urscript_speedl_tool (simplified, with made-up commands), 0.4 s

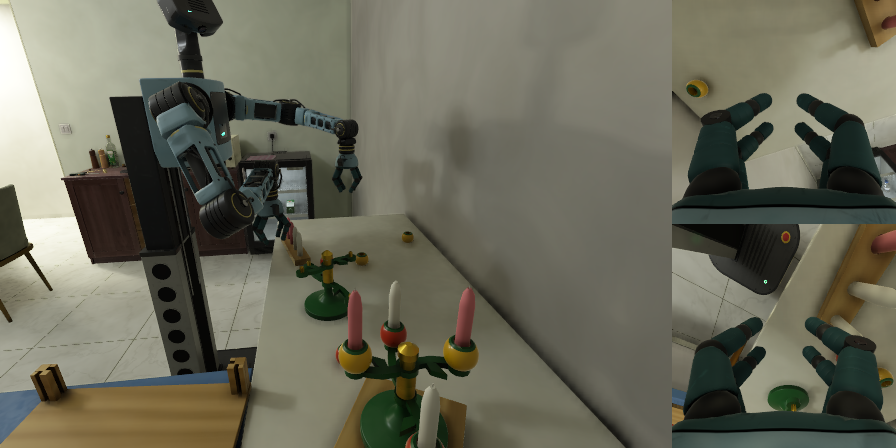R -221 419 1006, -1 100 -1, 80 1 61, 43, tips 19 -30 131, 19 30 131, -19 30 131, -19 -30 131. L 36 317 1243, 0 100 -1, -94 0 33, 25, tips 19 21 131, 19 -20 131, -19 -20 131, -19 21 131. Base. Camera 532, -1 35 94, 100 2 0

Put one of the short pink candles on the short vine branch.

right: speedl(in_tool([0.133, 0.161, -0.069, 0.00, 0.01, 0.49]), a=5)
right: rq_move(155)
right: set_thumb([0.000, 0.000, 0.000])
right: set_index([0.000, 0.000, 0.000])
right: set_middle([0.000, 0.000, 0.000])
right: set_ring([0.000, 0.000, 0.000])
left: speedl(in_tool([-0.002, 0.001, 0.000, 0.00, 0.00, 0.00]), a=5)
left: rq_move(199)
left: set_thumb([0.000, 0.000, 0.000])
left: set_index([0.000, 0.000, 0.000])
left: set_middle([0.000, 0.000, 0.000])
left: set_ring([0.000, 0.000, 0.000])
set_base([0.000, 0.000, 0.000])
